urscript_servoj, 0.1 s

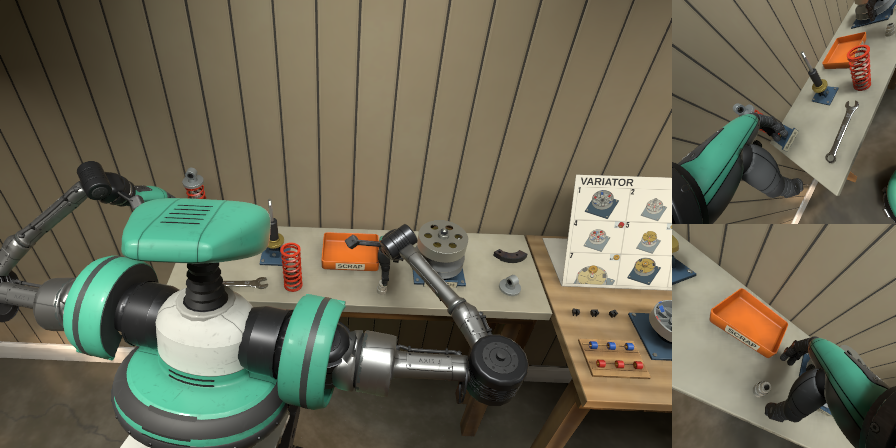R joints 108 89 -90 133 -108 64 -141, 468 -272 900, 0 0 -100, 98 18 0, 69, tips 15 5 124, 24 89 126, 7 89 125, -10 40 66, -21 39 60. L joints -15 78 71 143 101 -89 27, 349 263 1029, 0 -1 -100, -94 34 -1, 70, tips 15 -5 125, 24 -89 125, 6 -90 125, -10 -40 66, -22 -39 59. Torso joints 161. Base. Camera -401 -356 1812, 73 18 -66, 24 -97 1
servoj([1.8908, 1.5449, -1.5662, 2.3136, -1.8918, 1.1109, -2.4683]) # right
rq_move(71) # right
set_thumb([0.015, 0.005, 0.124]) # right
set_index([0.024, 0.089, 0.126]) # right
set_middle([0.007, 0.089, 0.125]) # right
set_ring([-0.010, 0.040, 0.066]) # right
set_little([-0.021, 0.039, 0.060]) # right
servoj([-0.2645, 1.3701, 1.2310, 2.5018, 1.7555, -1.5569, 0.4765]) # left
rq_move(70) # left
set_thumb([0.015, -0.005, 0.125]) # left
set_index([0.024, -0.089, 0.125]) # left
set_middle([0.006, -0.090, 0.125]) # left
set_ring([-0.010, -0.040, 0.066]) # left
set_little([-0.022, -0.039, 0.059]) # left
set_torso([0.161])
set_base([0.000, 0.000, 0.0000])

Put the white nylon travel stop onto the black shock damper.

servoj([1.8799, 1.5563, -1.5722, 2.3312, -1.9089, 1.1011, -2.4569]) # right
rq_move(79) # right
set_thumb([0.015, 0.008, 0.124]) # right
set_index([0.024, 0.087, 0.126]) # right
set_middle([0.007, 0.086, 0.125]) # right
set_ring([-0.010, 0.041, 0.066]) # right
rq_move(69) # left
set_thumb([0.015, -0.005, 0.124]) # left
set_middle([0.006, -0.089, 0.125]) # left
set_little([-0.021, -0.039, 0.059]) # left
set_base([0.000, 0.000, -0.0002])
